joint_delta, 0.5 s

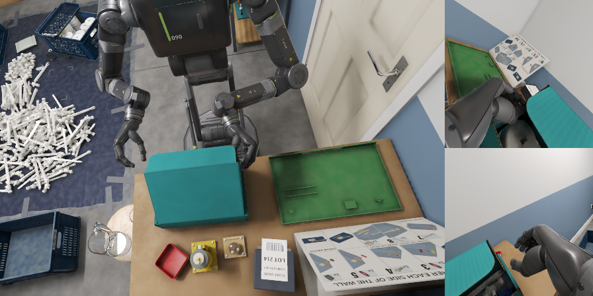R joints -3 32 -22 136 -30 -66 115, 442 -223 1038, 81 35 -46, 50 -83 25, 25, tips 15 27 124, 21 67 126, 4 67 126, -12 67 121, -27 69 109. L joints 27 26 -61 115 -39 -88 156, 495 109 1002, 90 -34 -28, -35 -94 0, 0, tips 16 -40 123, 22 -52 126, 4 -53 125, -12 -54 120, -28 -50 109. Torso joints 374. Base. Camera 790 110 1776, -43 -6 -90, 10 99 -11

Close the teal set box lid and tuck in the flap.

R661604466518666425308501t500500500i500500500m500500500r500500500l500500500 L501502500502507503495500t504467482i497525487m500504498r500501499l500500500 T499 B500500500
